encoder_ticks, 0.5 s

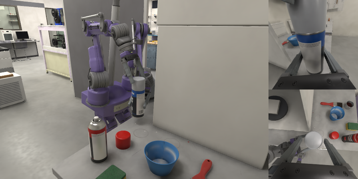R joints 20 -28 80 14 56 156, 338 -264 240, 47 0 -88, -1 -100 0, 80. L joints -38 16 141 66 31 102, 348 -281 110, 35 -90 -26, -93 -36 0, 65. Torso joints 273. Camera 800 -885 476, -58 74 -35, 79 62 1
2278,1725,2964,2207,2687,3822,80,1617,2231,3649,2804,2401,3213,65,273

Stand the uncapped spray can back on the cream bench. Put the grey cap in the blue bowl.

2278,1725,2965,2206,2687,3822,57,1617,2230,3648,2804,2401,3213,56,273
